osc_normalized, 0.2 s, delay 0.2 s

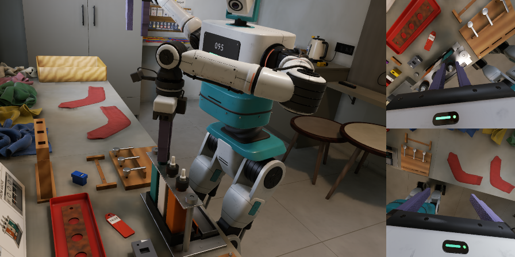R 330 -282 1194, 0 0 -100, 0 -100 0, 128. L 470 237 956, 1 0 -100, -62 -78 -1, 30. Base. Camera 844 889 1362, -53 -75 -40, -84 53 10

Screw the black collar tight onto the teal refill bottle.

[0.000, 0.000, 0.000, 0.000, 0.000, 0.000, -1.00, 0.000, 0.000, 0.000, -0.006, 0.004, 0.347, 0.35, 0.000, 0.000, 0.000]
